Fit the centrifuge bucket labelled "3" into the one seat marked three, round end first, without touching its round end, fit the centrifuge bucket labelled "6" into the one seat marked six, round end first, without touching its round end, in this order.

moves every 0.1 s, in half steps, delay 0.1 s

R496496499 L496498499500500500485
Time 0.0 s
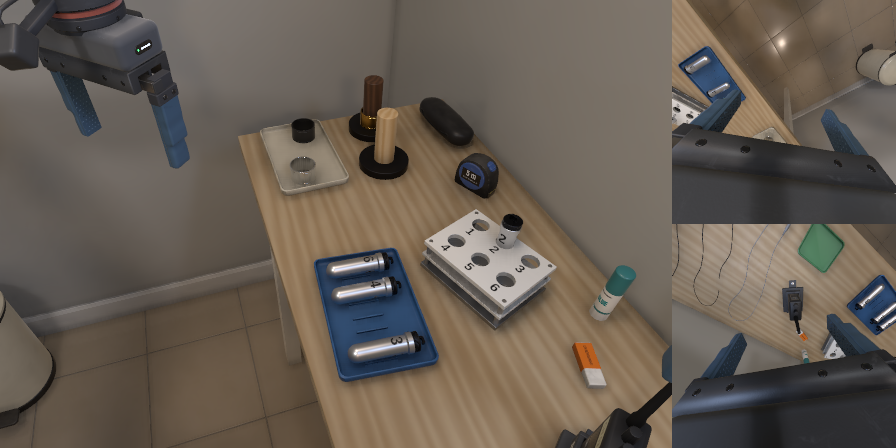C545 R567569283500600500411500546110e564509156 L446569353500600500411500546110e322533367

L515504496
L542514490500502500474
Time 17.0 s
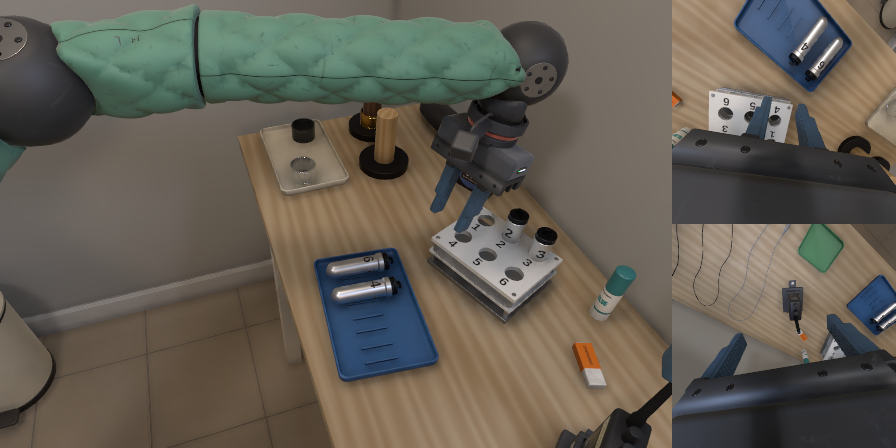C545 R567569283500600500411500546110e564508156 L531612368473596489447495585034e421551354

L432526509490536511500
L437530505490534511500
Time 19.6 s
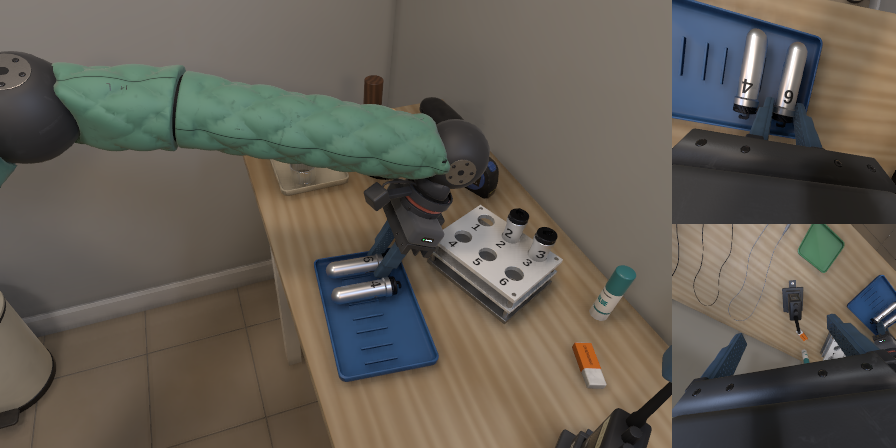C545 R567569283500600500411500546110e564508156 L514639371460591492480500598028e411564363

L515444492504500486500
L521434491506500475500e486474502
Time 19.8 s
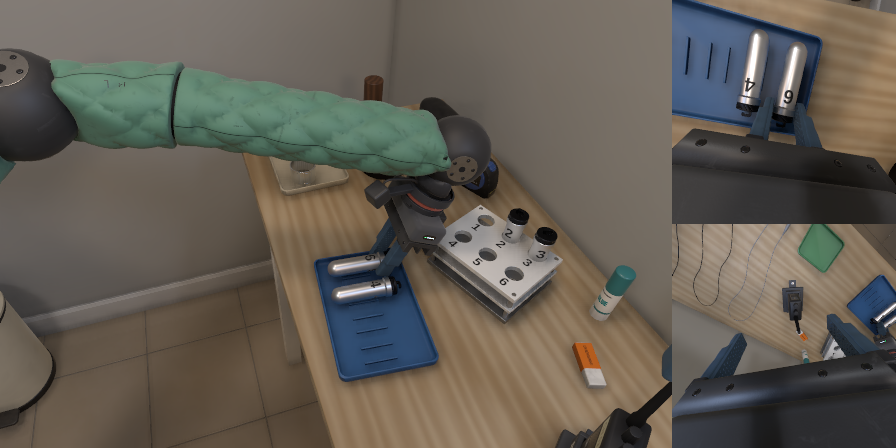C545 R567569283500600500411500546110e564508156 L516634370464593493480499598028e410561363

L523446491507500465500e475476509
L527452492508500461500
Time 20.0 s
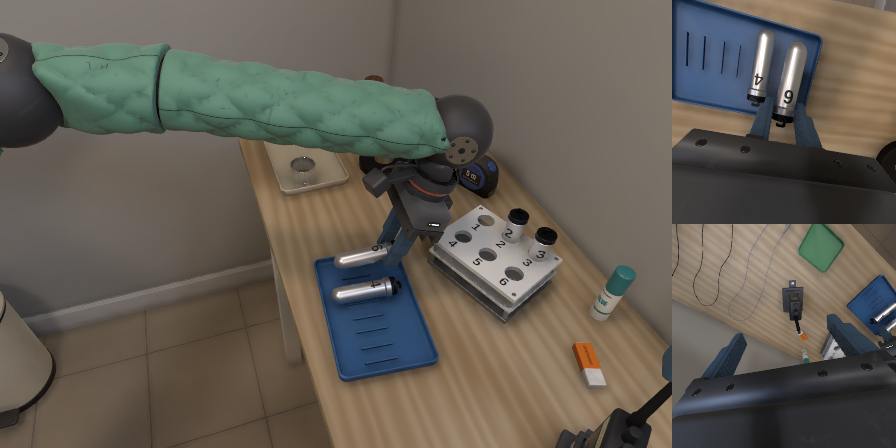C545 R567569283500600500411500546110e564508156 L519627369479598497480499598028e406557365

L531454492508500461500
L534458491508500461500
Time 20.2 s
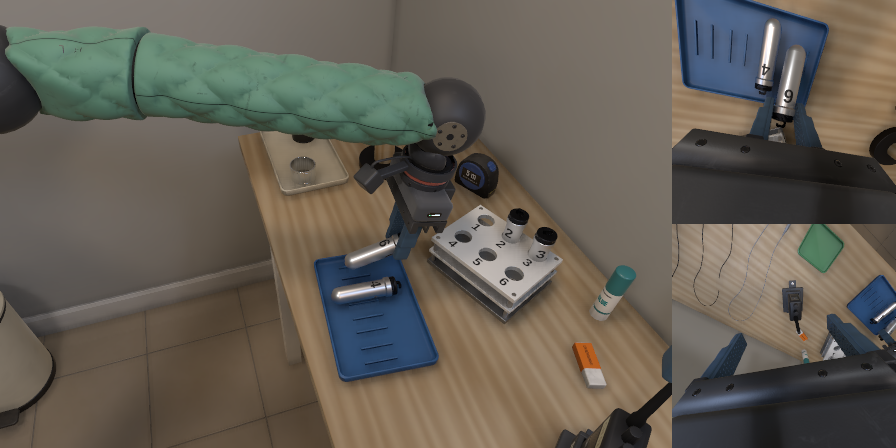C545 R567569283500600500411500546110e564508156 L522624368489599499480499598028e401555366

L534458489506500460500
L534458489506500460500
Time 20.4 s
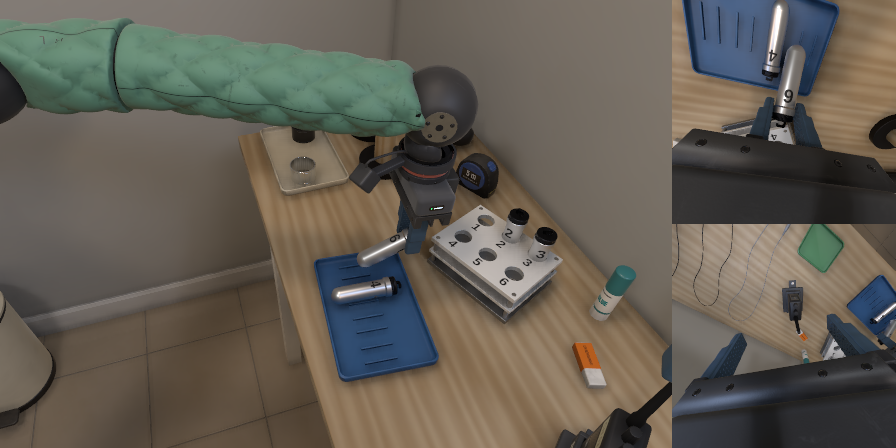C545 R567569283500600500411500546110e564508156 L527619367507600502480500598028e397555368

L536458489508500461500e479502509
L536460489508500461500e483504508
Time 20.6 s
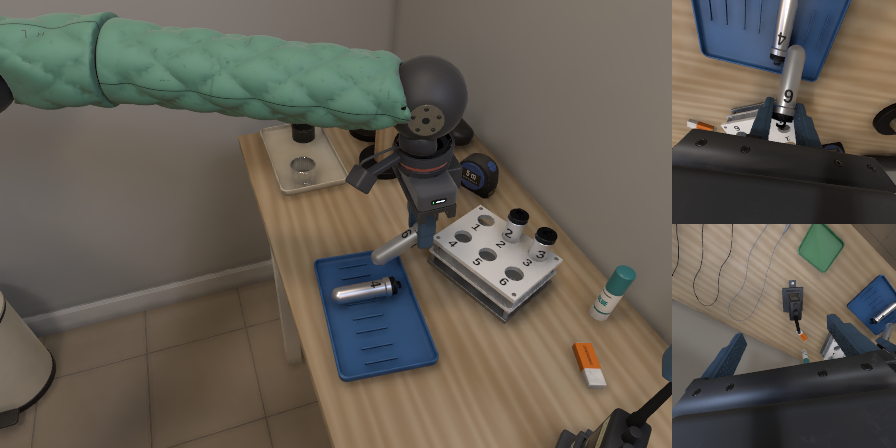C545 R567569283500600500411500546110e564508156 L530616366517599504480500598028e394554369

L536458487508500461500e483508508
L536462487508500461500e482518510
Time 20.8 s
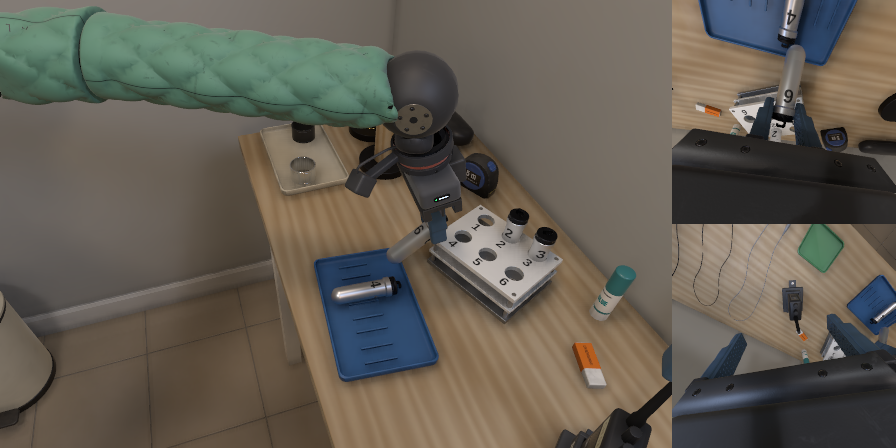C545 R567569283500600500411500546110e564508156 L535611365534594507480500598028e390554370

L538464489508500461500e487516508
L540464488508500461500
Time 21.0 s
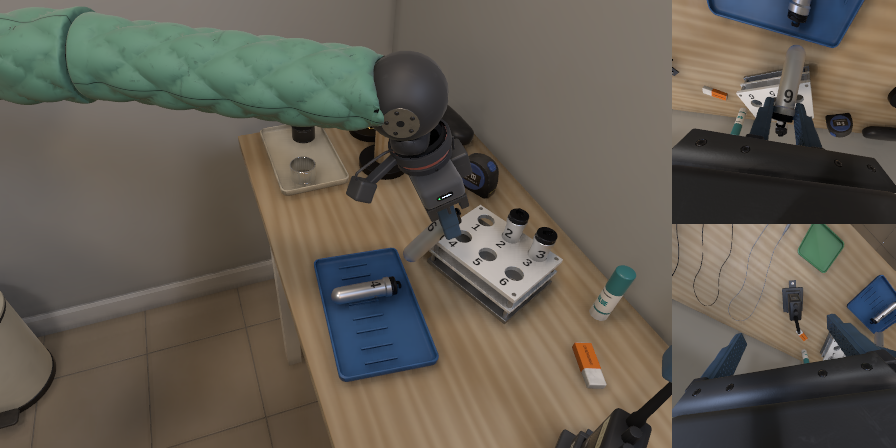C545 R567569283500600500411500546110e564508156 L540608364547588510480500598028e388554371

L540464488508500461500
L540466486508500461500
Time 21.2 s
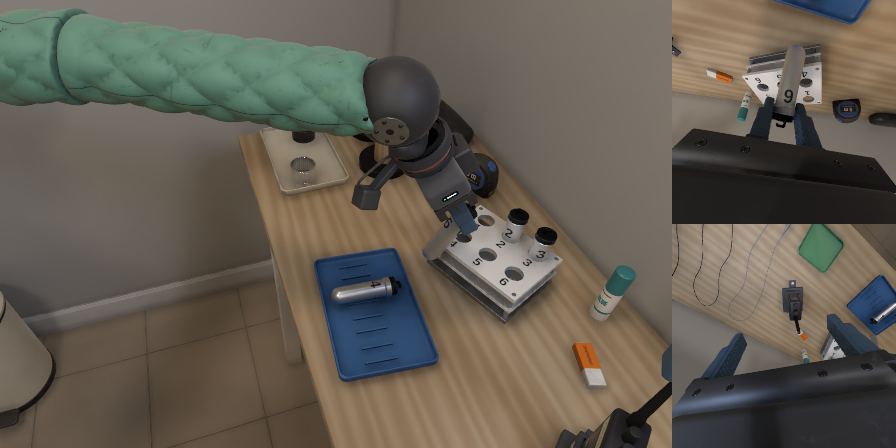C545 R567569283500600500411500546110e564508156 L543605363556582512480500598028e386555372

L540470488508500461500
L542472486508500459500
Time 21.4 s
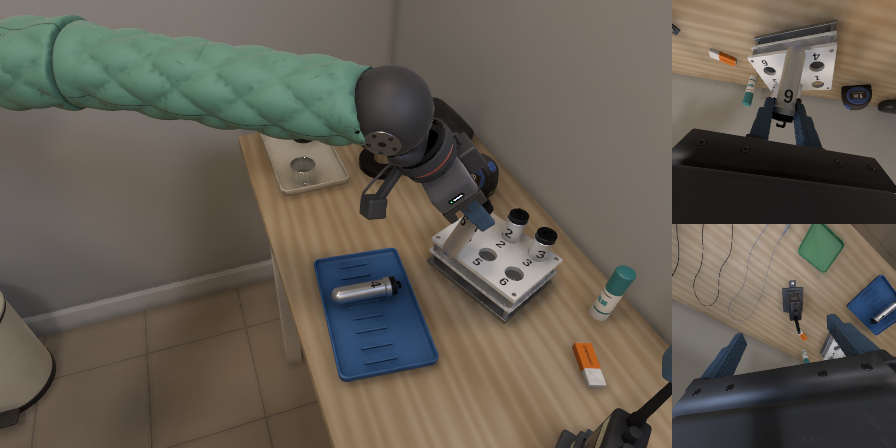C545 R567569283500600500411500546110e564508156 L548602362566574514480500598028e385557372

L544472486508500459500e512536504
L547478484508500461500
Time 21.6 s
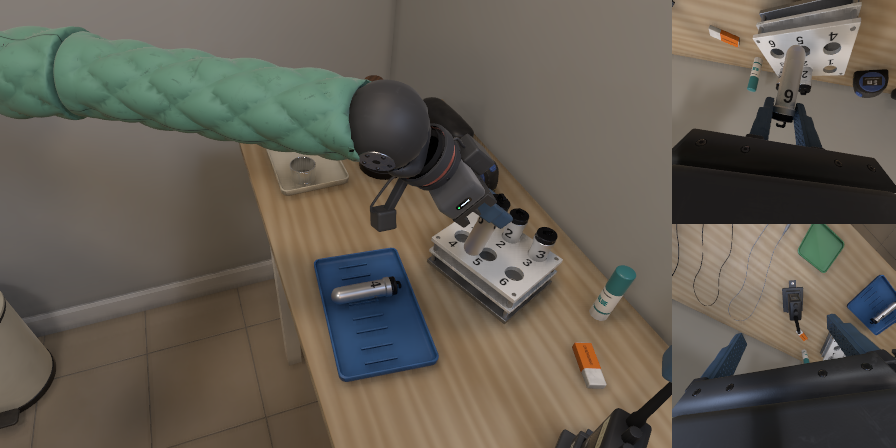C545 R567569283500600500411500546110e564508156 L552599360576563516480500598028e385560373

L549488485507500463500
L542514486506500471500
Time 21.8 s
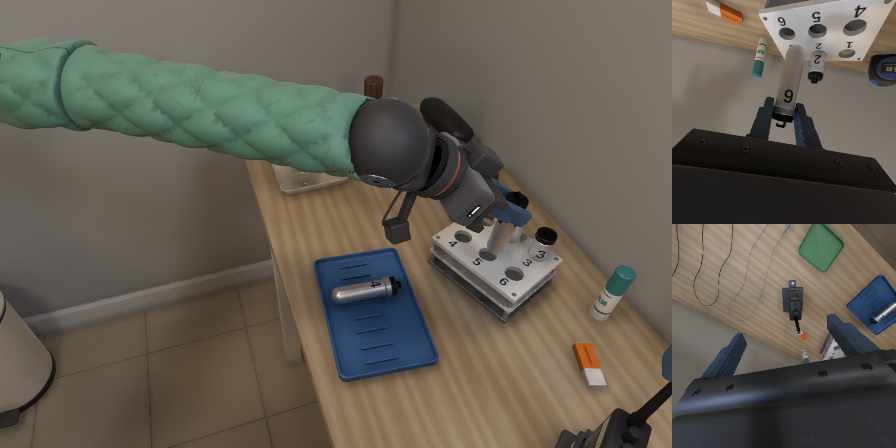C545 R567569283500600500411500546110e564508156 L558598359584552517480500598028e387565373

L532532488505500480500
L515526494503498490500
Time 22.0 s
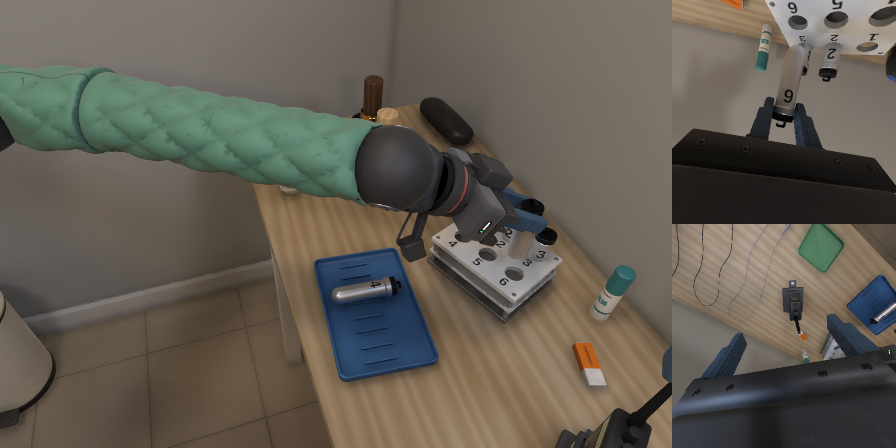C545 R567569283500600500411500546110e564508156 L562603357588545518480500598028e390573373

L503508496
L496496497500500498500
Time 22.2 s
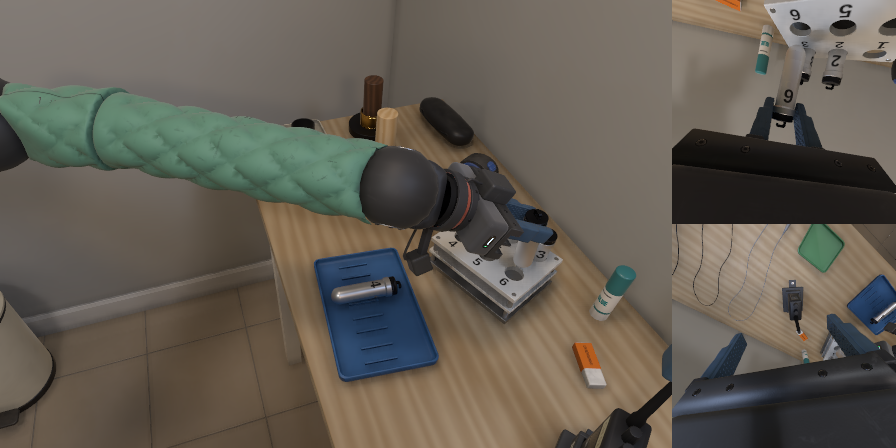C545 R567569283500600500411500546110e564508156 L563603358588544519479500598028e390576373

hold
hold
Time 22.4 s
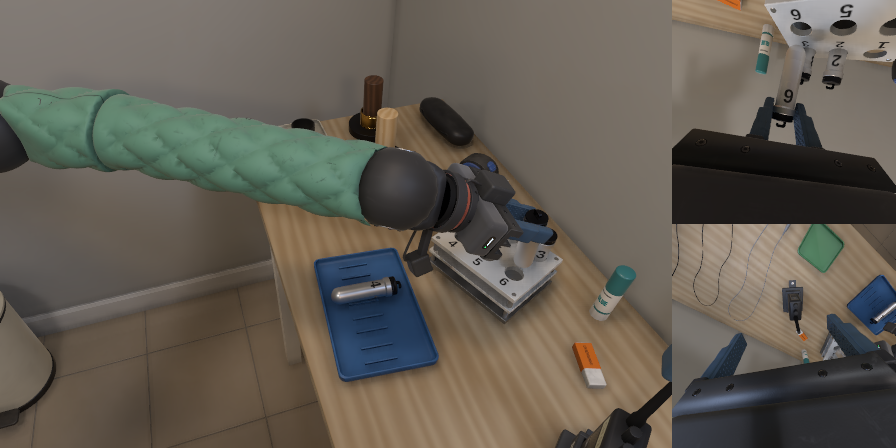C545 R567569283500600500411500546110e564508156 L562603357588544519479500598028e390576373

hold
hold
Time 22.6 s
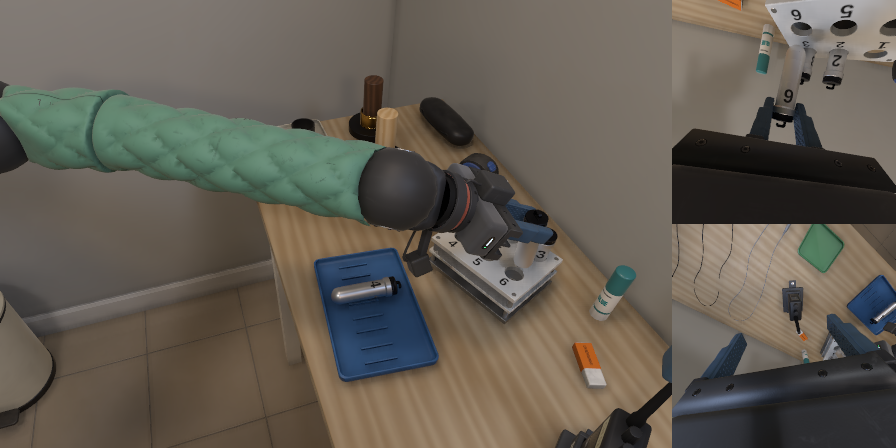C545 R567569283500600500411500546110e564508156 L562603357588544519479500598028e390576373

L498496500
L498496500
L498496500
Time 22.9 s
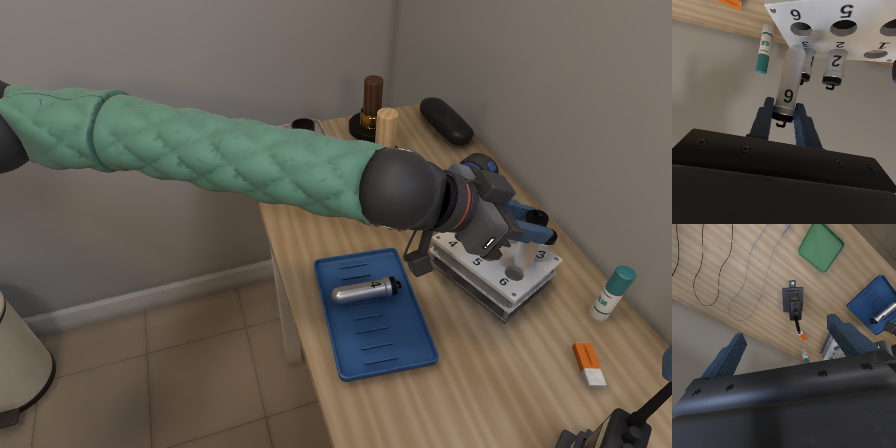C545 R567569283500600500411500546110e564508156 L563603358588544519479500598028e390576373

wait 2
L496508499497500510500e519482493
L496518499494500517500e520468491
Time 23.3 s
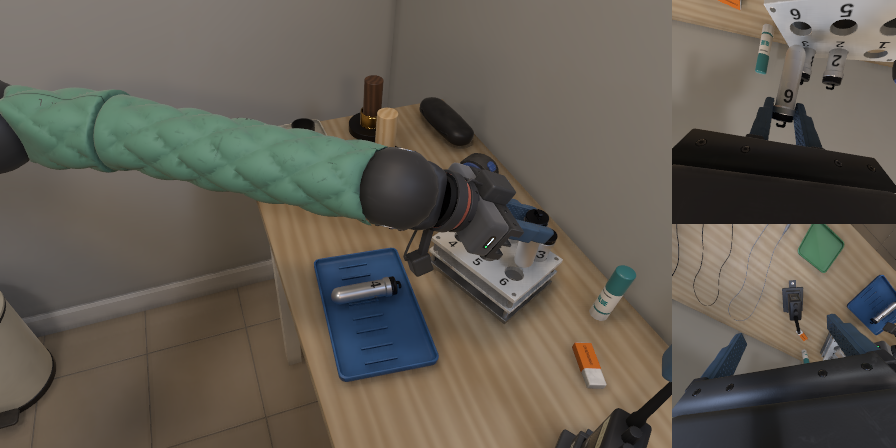C545 R567569283500600500411500546110e564508156 L563604358588544518479500598028e391575373

R496496497 L496520497e521476491
L497518495e513502496
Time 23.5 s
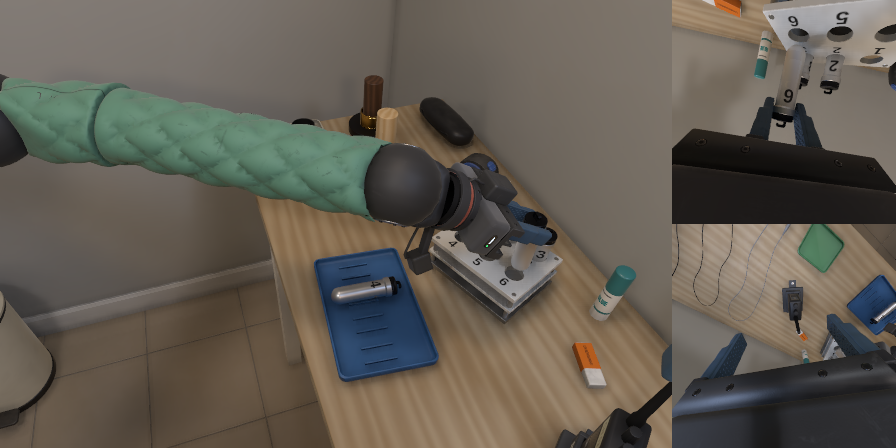C545 R567569283500600500411500546110e564508156 L563606358585550517479501598028e392571372

L496518497
L496516499
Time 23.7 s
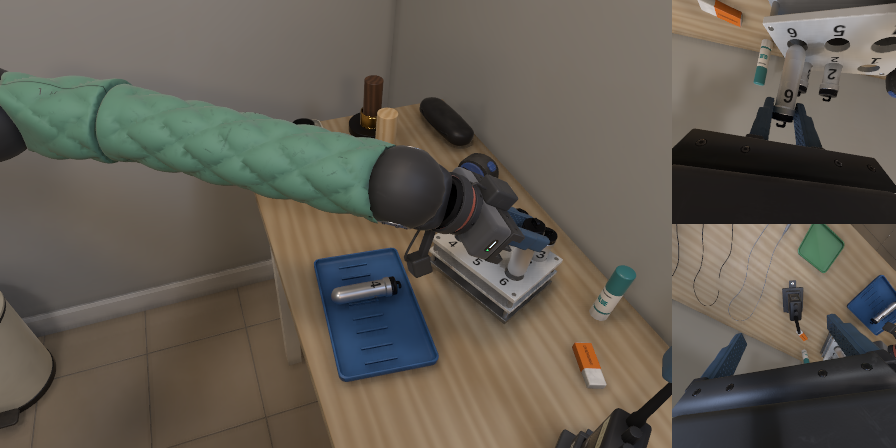C545 R567569283500600500411500546110e564508156 L563609357584551517479501598028e392572373

L496510499500500500500
hold
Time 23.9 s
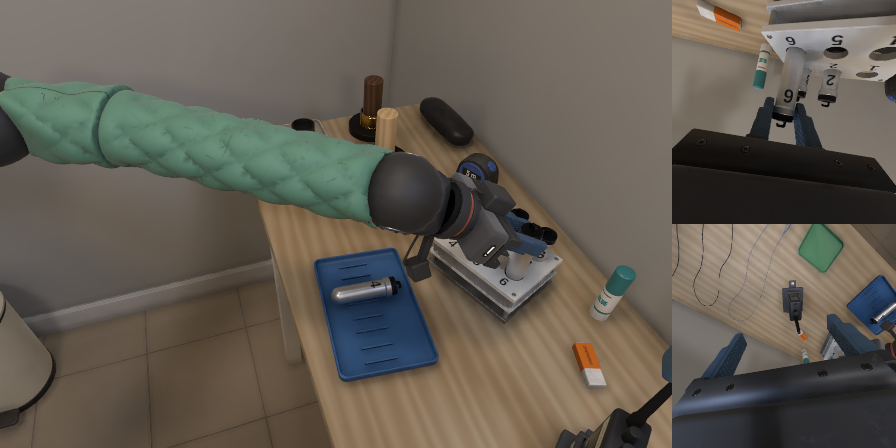C545 R567569283500600500411500546110e564508156 L562610358584551517479501598028e392574373

hold
hold
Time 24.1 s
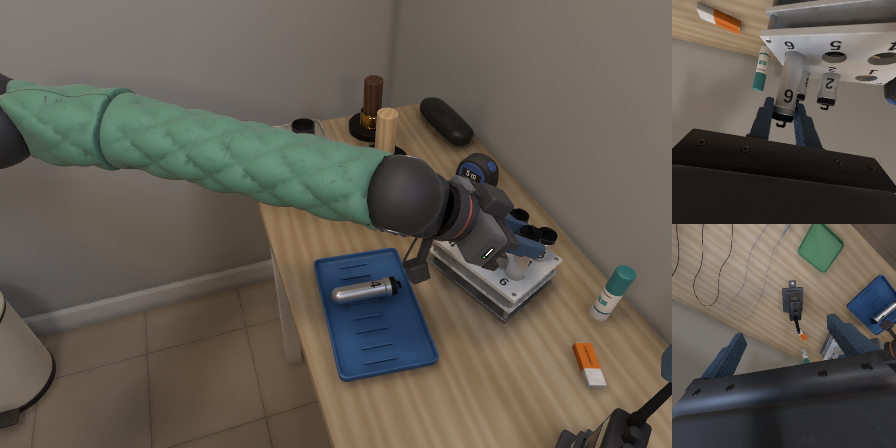C545 R567569283500600500411500546110e564508156 L562611358584551517479502598028e392574373

hold
hold
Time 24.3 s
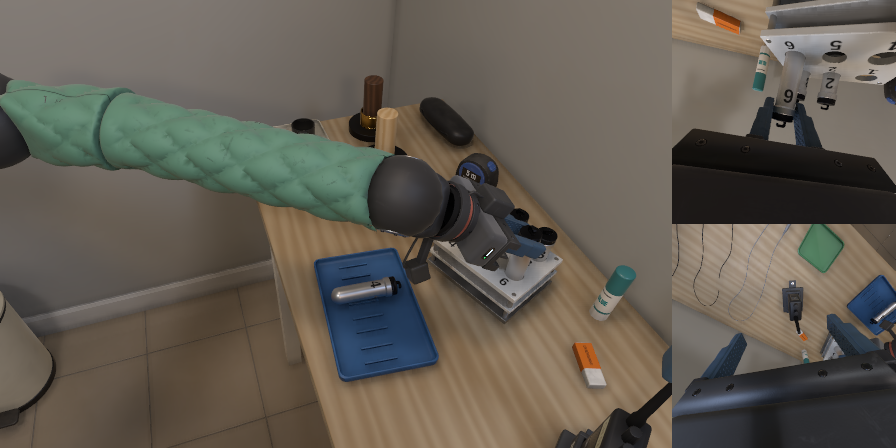C545 R567569283500600500411500546110e564508156 L562610357584551517479501598028e392574373

hold
L496496497
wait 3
L498504498
L498514498498500500500
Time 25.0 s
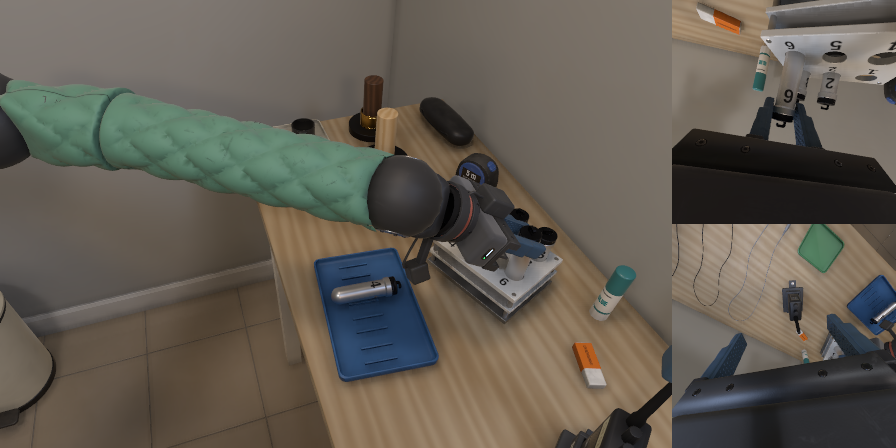C545 R567569283500600500411500546110e564508156 L562611357584551517479501598028e392574373

L496522499
L496526499
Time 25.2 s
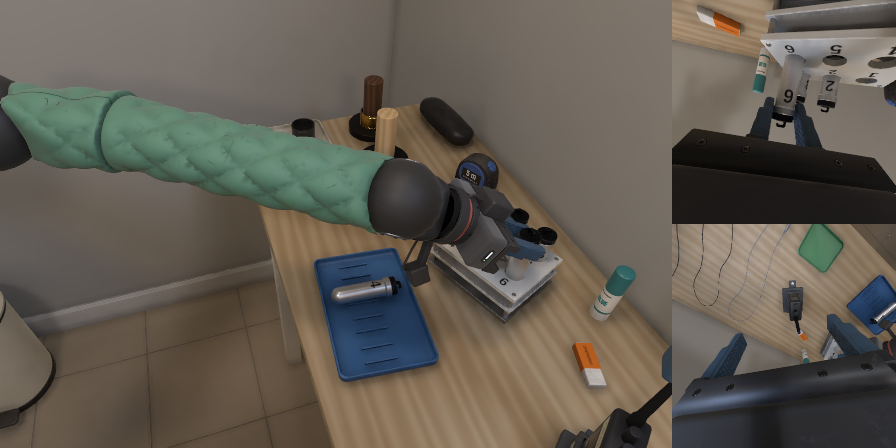C545 R567569283500600500411500546110e564508156 L563613357584551517479502598028e392576373

L496524497
L498520498
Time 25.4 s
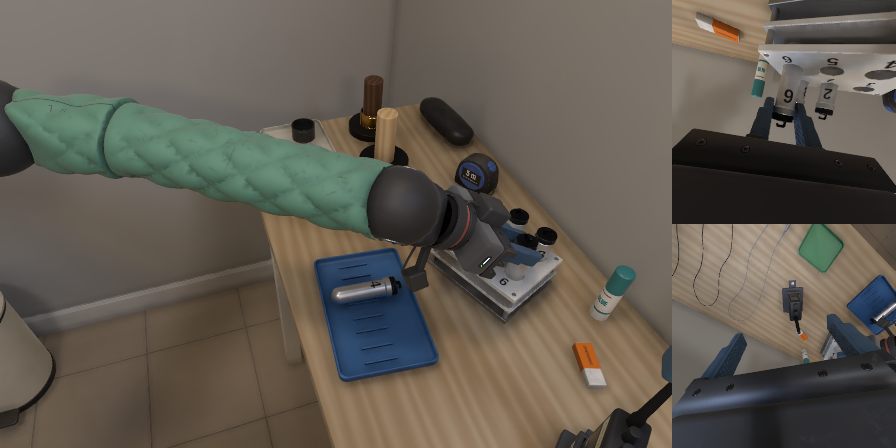C545 R567569283500600500411500546110e564508156 L562617357584551517479502598028e392579373

L498514498
L496512499
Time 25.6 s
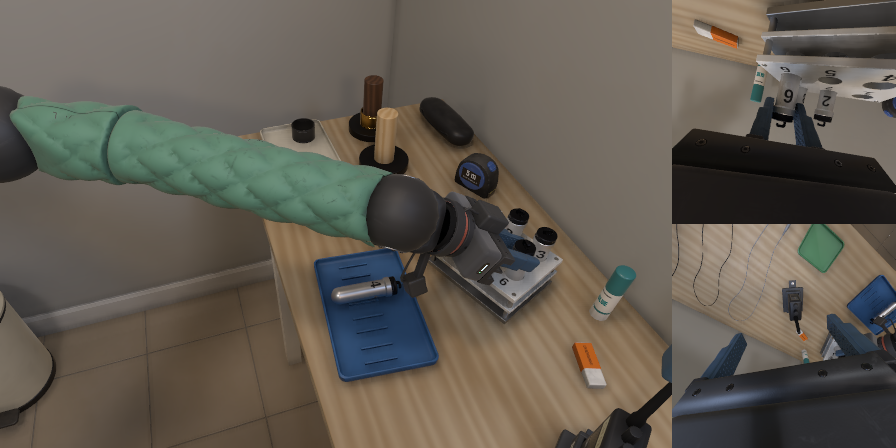C545 R567569283500600500411500546110e564508156 L563618357584551517479502598028e392580373

L496504499500500500500
hold
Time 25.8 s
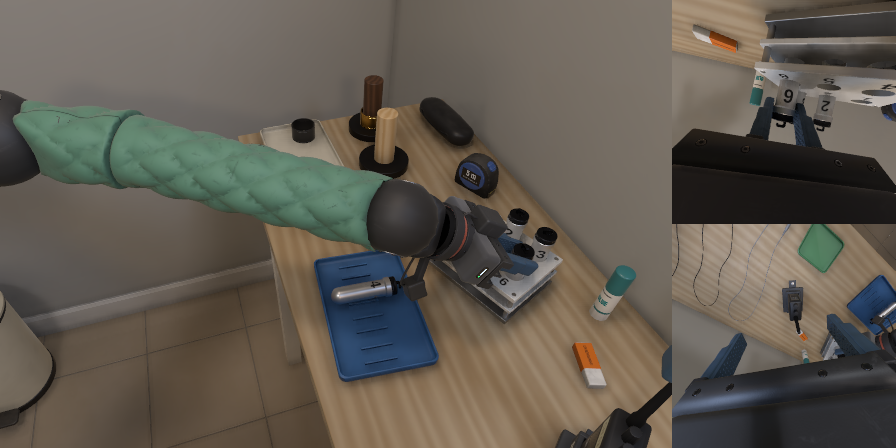C545 R567569283500600500411500546110e564508156 L562620357584551517479502598028e392581373

hold
L498498498500500500518
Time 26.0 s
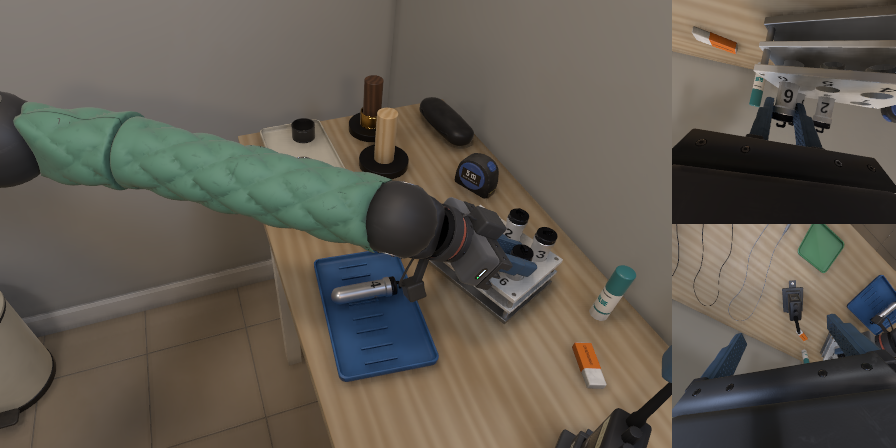C545 R567569283500600500411500546110e564508156 L562620357584551517479502598028e392581373

hold
hold
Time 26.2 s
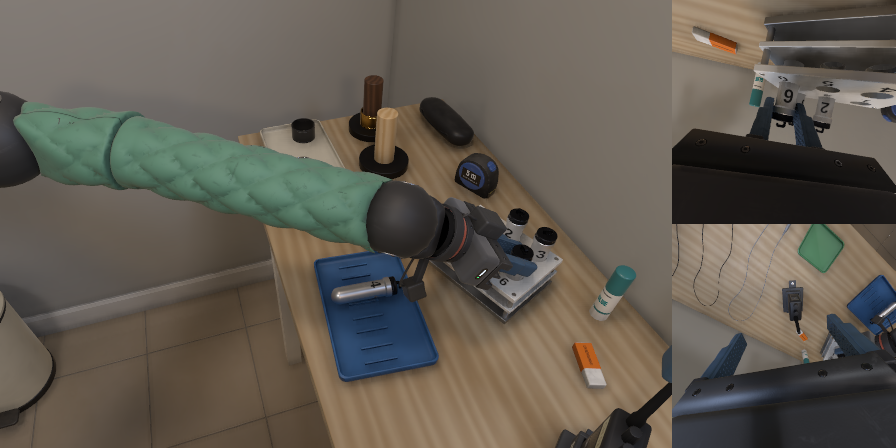C545 R567569283500600500411500546110e564508156 L563620357584552517479502598046e392581373

hold
L486480498e498486500
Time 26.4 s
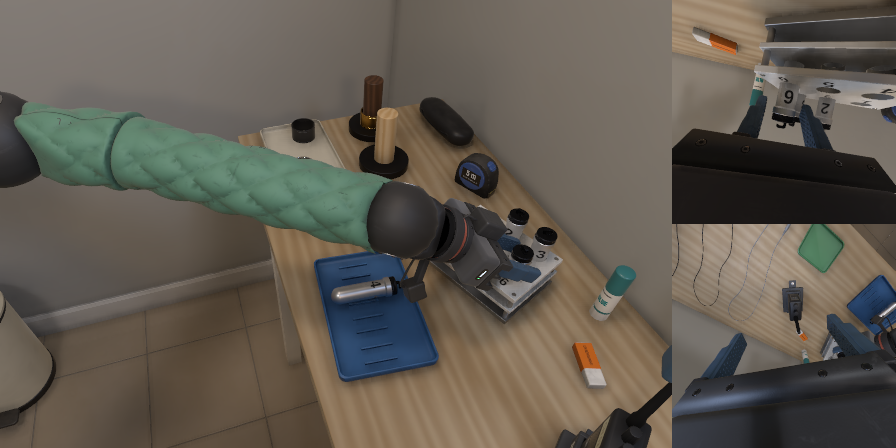C545 R567569283500600500411500546110e564508156 L563620357584552517479502598046e392581373

L469456494e485472504
L449428489e464460509
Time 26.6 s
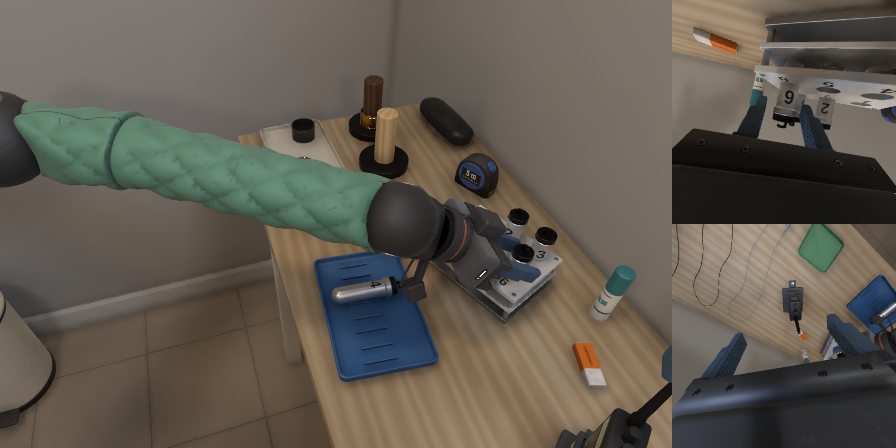C545 R567569283500600500411500546110e564509156 L560616357584551517479502598046e390578374

L437412487e456452510
L439418487e456454508
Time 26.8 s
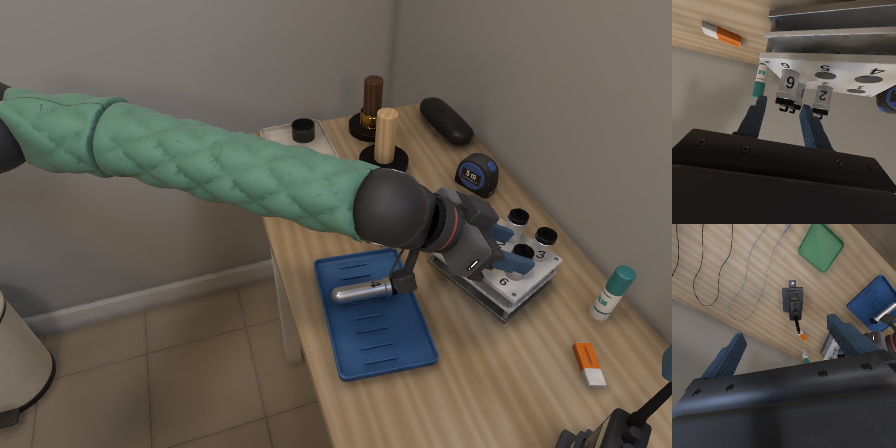C545 R567569283500600500411500546110e564508156 L555610356584551517479502598046e384572375

L449428489e463458505
L467452493e482476501
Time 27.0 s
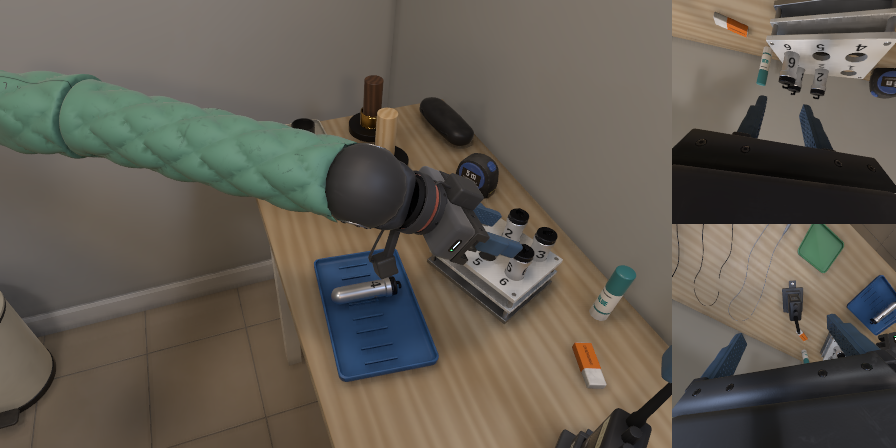C545 R567569283500600500411500546110e564508156 L548600354584551517479502598046e379568376

L482474497e496490499
Le506500499
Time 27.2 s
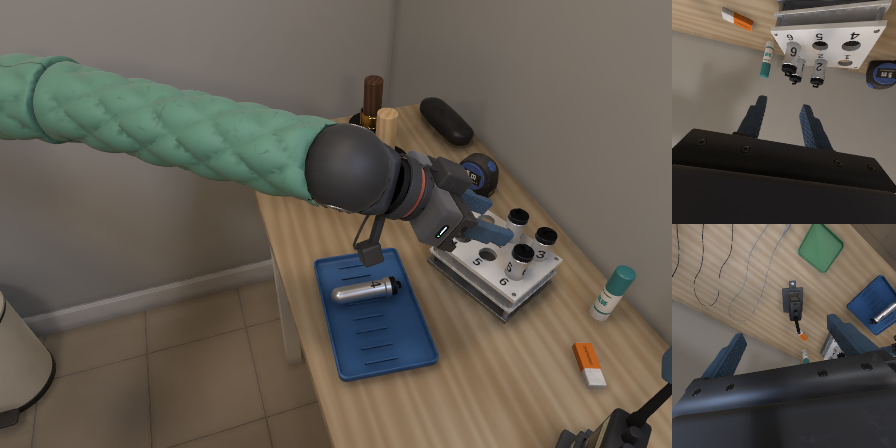C545 R567569283500600500411500546110e564508156 L547597354584551517479502598046e378566376

hold
hold
